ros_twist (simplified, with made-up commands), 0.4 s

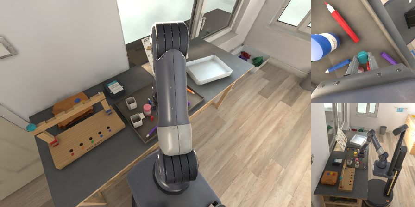R 394 -146 46, 0 0 -100, -96 29 0, 30. Base. Camera 5 114 784, 51 -31 -80, -52 -86 0

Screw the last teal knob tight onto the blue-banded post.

twist: {linear: {x: 0.034, y: 0.049, z: 0.196}, angular: {x: -0.03, y: -0.02, z: 1.30}}
gripper: {position: 0.020}
cmd_vel: {linear: {x: 0.000, y: 0.000}, angular: {z: 0.000}}
